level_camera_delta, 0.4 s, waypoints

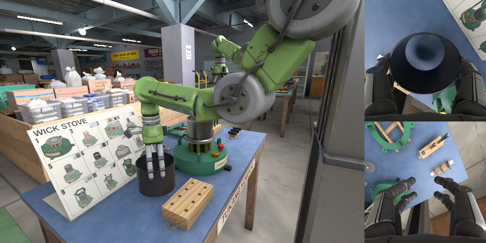R 217 127 1082, 0 100 0, 91 0 41, 37, tips 18 -27 147, 18 26 147, -18 27 146, -18 -27 147. L -105 315 566, 1 100 1, -20 0 98, 126, tips 19 71 147, 18 -72 147, -18 -71 147, -18 70 147. Base. Camera 1186, -1 28 96, 100 4 0

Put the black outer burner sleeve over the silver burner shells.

R501500500500500500499t500500500i500500500m500500500r500500500 L509371536500500500485t500480504i500531506m500531506r500471506 B500500500
